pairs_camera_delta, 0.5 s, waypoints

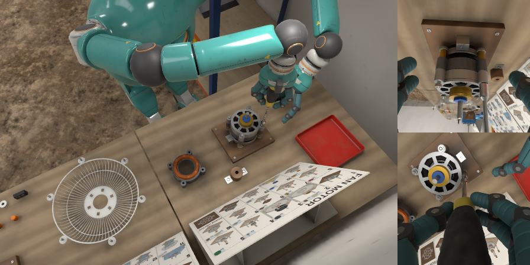R 198 -88 816, 4 47 88, 100 6 -8, 15, tips 0 -17 145, 12 15 145, -12 16 146. L 246 -90 951, -48 64 60, 48 77 -43, 105, tips 0 61 146, 12 -60 147, -12 -61 147. Base. Camera 930, -3 -47 -88

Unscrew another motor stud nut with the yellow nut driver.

R: position x=+2 y=+1 z=+0 rotation rx=-2.0 ry=-31.2 rz=-58.9 grip=-15 thumb thumb_x=+0 thumb_y=+22 thumb_z=-10 index index_x=+0 index_y=-21 index_z=-10 middle middle_x=+0 middle_y=-20 middle_z=-9 | L: position x=+0 y=+0 z=+0 grip=+1 thumb thumb_x=+0 thumb_y=+1 thumb_z=+0 index index_x=+0 index_y=+0 index_z=+0 middle middle_x=+0 middle_y=+0 middle_z=+0 | base forward=+0 left=+0 turn_left=+0.0
